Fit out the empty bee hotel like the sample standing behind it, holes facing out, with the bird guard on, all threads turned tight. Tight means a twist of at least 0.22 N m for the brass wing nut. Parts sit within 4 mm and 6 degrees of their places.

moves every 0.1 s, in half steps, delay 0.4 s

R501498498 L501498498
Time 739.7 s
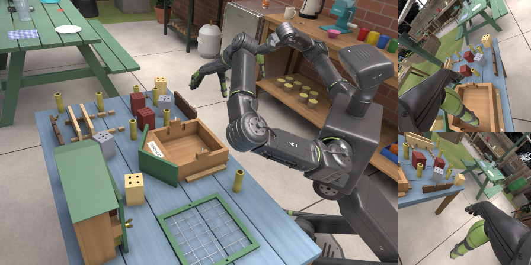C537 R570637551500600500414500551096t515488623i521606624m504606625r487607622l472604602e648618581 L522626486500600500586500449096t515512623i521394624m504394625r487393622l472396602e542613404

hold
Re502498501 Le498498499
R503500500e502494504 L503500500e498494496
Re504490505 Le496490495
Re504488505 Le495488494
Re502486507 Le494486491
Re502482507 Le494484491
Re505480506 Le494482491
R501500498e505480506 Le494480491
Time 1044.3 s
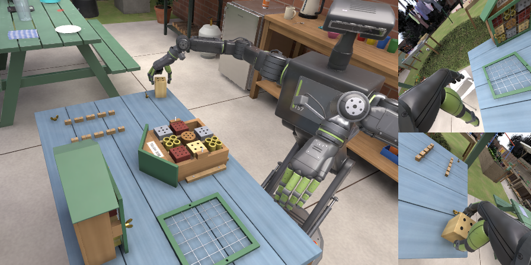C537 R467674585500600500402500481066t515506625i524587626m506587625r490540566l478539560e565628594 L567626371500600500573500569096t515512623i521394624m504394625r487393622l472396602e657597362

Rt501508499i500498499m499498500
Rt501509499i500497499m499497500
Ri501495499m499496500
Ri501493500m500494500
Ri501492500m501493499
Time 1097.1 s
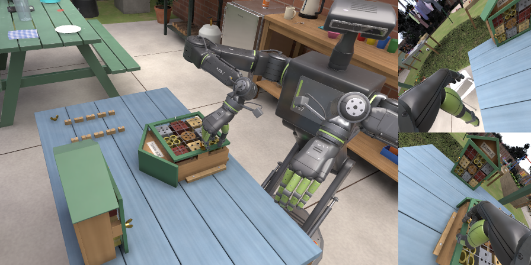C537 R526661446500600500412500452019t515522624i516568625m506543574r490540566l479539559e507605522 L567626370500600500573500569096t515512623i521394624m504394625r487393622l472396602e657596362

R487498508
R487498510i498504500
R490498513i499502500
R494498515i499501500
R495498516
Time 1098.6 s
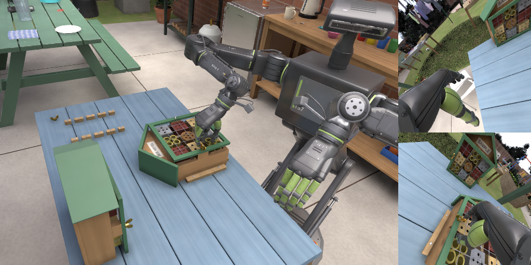C537 R520661452499600500412499453023t515521624i515577626m506543574r490540566l479539559e508606532 L567626371500600500573500569096t515512623i521394624m504394625r487393622l472396602e657596362

R521498496i501491499
R520498493
R518498489i501492499
R515498486
R512498484
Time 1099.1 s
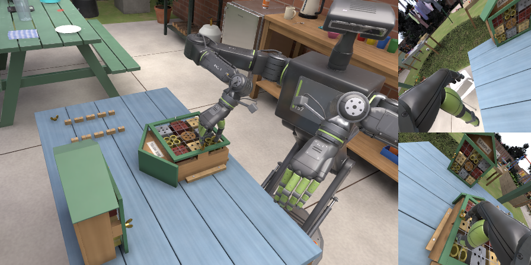C537 R524661453499600500412499453022t515521624i514574625m506543574r490540566l479539559e508605531 L567626371500600500573500569096t515512623i521394624m504394625r487393622l472396602e657596362

R509498482i501499500
R506498482
R502498484i501502500
R498498486i501504501
R494500488i500506501
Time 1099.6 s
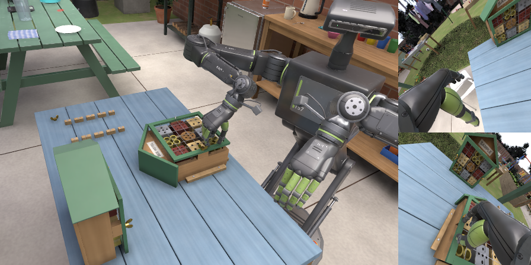C537 R526661450499600500412500453018t515521624i515567625m506543574r490540566l479539559e507605526 L567626371500600500573500569096t515512623i521394624m504394625r487393622l472396602e657596362

R490500490i500508501
R488500493i499509501
R487498498i499509501
R486498502
R486498505i499506501
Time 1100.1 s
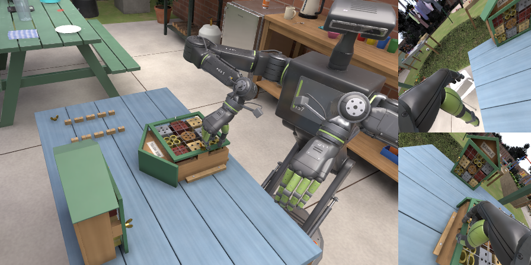C537 R526661446499600500412500452018t515522624i516566625m506543574r490540566l479539559e507605522 L567626371500600500573500569096t515512623i521394624m504394625r487393622l472396602e657596362

R487498508i498505501
R488500509
R490500513i499502500
R491498516i499500499
R495498516
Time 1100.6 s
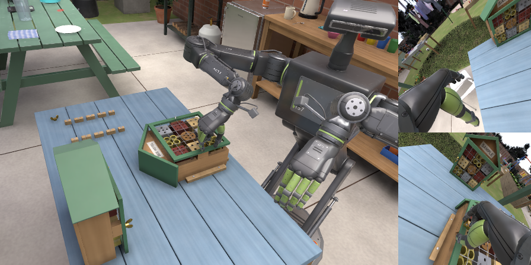C537 R522661446500600500412500452021t515522624i516573626m506543574r490540566l479539559e507605524 L567627371500600500573500569096t515512623i521394624m504394625r487393622l472396602e657596362

R497498518i499499500
R498498519i499499500
R504498518
R507500518i500497499e503496510
R511500516e502492507
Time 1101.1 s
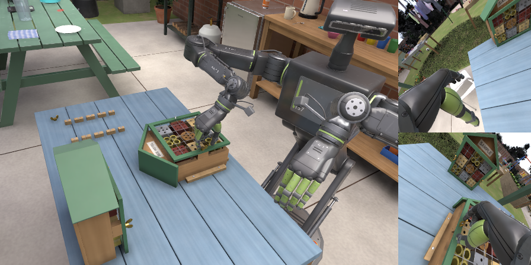C537 R520661448500600500412500452022t515521624i515574625m506543574r490540566l479539559e507606528 L567627370500600500573500569096t515512623i521394624m504394625r487393622l472396602e657596362

R510496513i500495499e502498504
R507488508i500494500e501496506
R502480501i500493500
R503474500i501492500
R503474500500494500500
